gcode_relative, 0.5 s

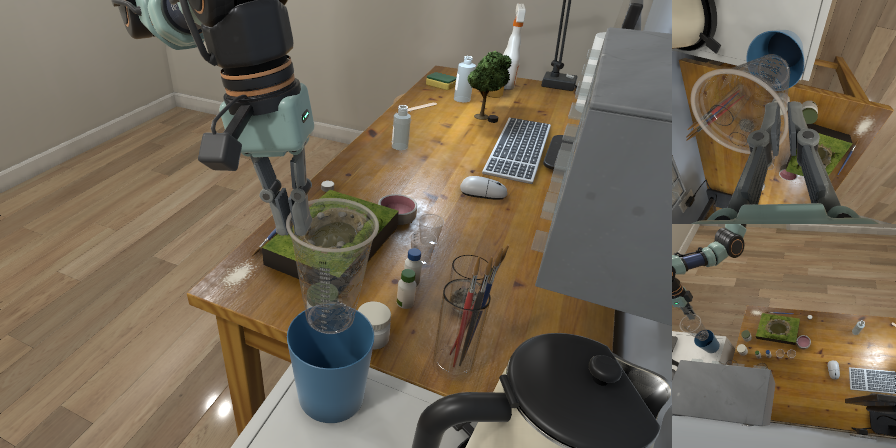R 354 -473 331, 16 -3 -99, -97 17 -16, 7. Base. Camera 432 -902 624, -6 82 -57, 100 8 0

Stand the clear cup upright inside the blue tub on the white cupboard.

G91 G1 X-1.3 Y-6.1 Z-51.7 A-1.1 B-1.8 C-0.4 S0.0
M100 (base) -0.1 -0.3 0.0
